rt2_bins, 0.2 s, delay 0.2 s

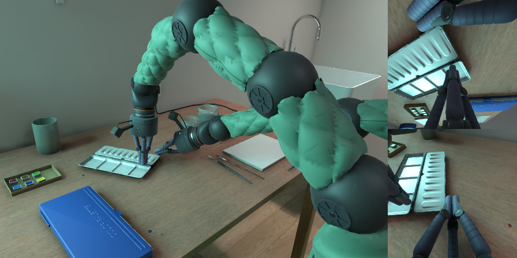R 540 546 24, 26 83 -50, 90 -3 43, 2. L 450 583 33, -12 3 -99, -27 -96 0, 2. Camera -318 418 473, 92 1 -39, 3 -100 4

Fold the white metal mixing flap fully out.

0 128 128 128 128 128 129 255 128 128 126 128 128 128 255
